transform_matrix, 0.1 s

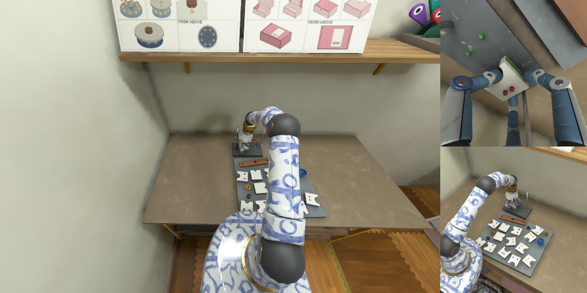R 656 18 51, 11 9 -99, -32 95 5, 43, tips 0 -32 146, 23 13 145, -27 15 146. Base. Camera 18 152 776, 66 1 -75, 1 -100 0
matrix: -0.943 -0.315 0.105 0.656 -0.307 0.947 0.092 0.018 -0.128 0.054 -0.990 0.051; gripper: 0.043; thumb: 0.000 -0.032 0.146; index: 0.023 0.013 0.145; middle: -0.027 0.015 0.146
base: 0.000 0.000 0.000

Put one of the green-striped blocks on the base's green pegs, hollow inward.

matrix: -0.940 -0.327 0.095 0.656 -0.319 0.943 0.093 0.019 -0.120 0.057 -0.991 0.051; gripper: 0.028; thumb: 0.000 -0.025 0.144; index: 0.022 0.013 0.145; middle: -0.021 0.008 0.144
